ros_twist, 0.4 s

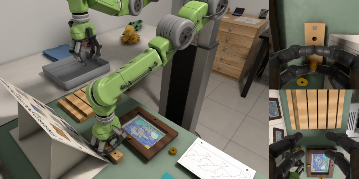R 478 -145 261, -1 0 -100, -100 1 1, 38, tips 18 -27 146, 18 27 146, -18 27 146, -18 -27 147. L 600 106 29, 0 0 -100, 100 0 0, 0, tips 19 7 130, 18 -6 131, -18 -13 131, -18 12 131. Base. Camera 866 480 610, -60 -56 -58, -68 73 0

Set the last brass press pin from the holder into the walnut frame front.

right_twist: {linear: {x: 0.000, y: 0.000, z: 0.000}, angular: {x: 0.00, y: 0.00, z: 0.00}}
right_gripper: {position: 0.038}
right_thumb: {thumb_x: 0.000, thumb_y: 0.000, thumb_z: 0.000}
right_index: {index_x: 0.000, index_y: 0.000, index_z: 0.000}
right_middle: {middle_x: 0.000, middle_y: 0.000, middle_z: 0.000}
right_ring: {ring_x: 0.000, ring_y: 0.000, ring_z: 0.000}
left_twist: {linear: {x: 0.000, y: 0.001, z: 0.012}, angular: {x: 0.00, y: 0.00, z: 0.00}}
left_gripper: {position: 0.000}
left_thumb: {thumb_x: 0.000, thumb_y: 0.000, thumb_z: 0.000}
left_index: {index_x: 0.000, index_y: 0.001, index_z: -0.002}
left_middle: {middle_x: 0.000, middle_y: 0.000, middle_z: 0.000}
left_ring: {ring_x: 0.000, ring_y: 0.000, ring_z: 0.000}
cmd_vel: {linear: {x: 0.000, y: 0.000}, angular: {z: 0.000}}
